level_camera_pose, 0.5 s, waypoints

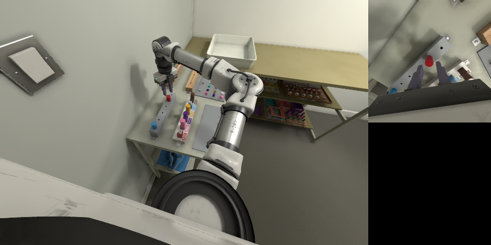R -89 433 547, 0 100 0, 72 0 69, 32. Camera 543, 0 79 61, 100 0 0
R478608387500600500572500569032

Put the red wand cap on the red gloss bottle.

R478610387500600500565500576032
